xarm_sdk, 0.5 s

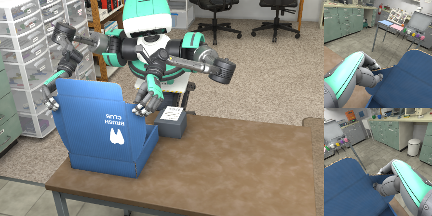R 789 -142 289, 59 49 -64, 63 -77 -2, 0, tips 14 39 123, 21 52 125, 4 56 126, -13 63 122, -27 50 109. L 772 147 293, 56 -52 -65, -69 -73 -1, 0, tips 15 -41 123, 21 -55 125, 4 -56 125, -12 -58 122, -29 -48 108. Base. Camera 1814 587 926, -83 -27 -49, -29 96 -5
right.set_servo_cartesian([788.7, -142.2, 288.7, -178.5, -50.0, 38.2])
right.set_gripper_position(0)
right.move_thumb(14.4, 39.0, 123.4)
right.move_index(21.1, 51.6, 125.2)
right.move_middle(4.4, 56.2, 125.6)
right.move_ring(-12.6, 62.7, 122.0)
right.move_little(-27.2, 49.8, 108.7)
left.set_servo_cartesian([772.3, 146.6, 293.4, -179.5, -49.5, -43.7])
left.set_gripper_position(0)
left.move_thumb(15.4, -41.1, 123.2)
left.move_index(20.9, -54.6, 125.4)
left.move_middle(3.6, -55.6, 125.3)
left.move_ring(-12.5, -57.5, 121.6)
left.move_little(-28.6, -48.1, 108.2)
base.move(0.0, 0.0, 0.0)

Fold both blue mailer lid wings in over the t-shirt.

right.set_servo_cartesian([793.4, -139.2, 288.1, -178.7, -50.0, 39.4])
right.move_thumb(17.7, 43.7, 122.1)
right.move_index(21.0, 47.2, 123.6)
right.move_middle(4.6, 50.4, 122.9)
right.move_ring(-12.6, 58.3, 120.8)
left.set_servo_cartesian([773.6, 143.9, 292.9, -179.5, -50.0, -46.2])
left.move_thumb(15.4, -44.0, 122.3)
left.move_index(20.2, -47.2, 122.9)
left.move_middle(4.0, -49.4, 122.5)
left.move_ring(-12.6, -55.0, 120.6)
left.move_little(-26.6, -51.6, 109.9)
base.move(0.0, -0.1, 0.0)
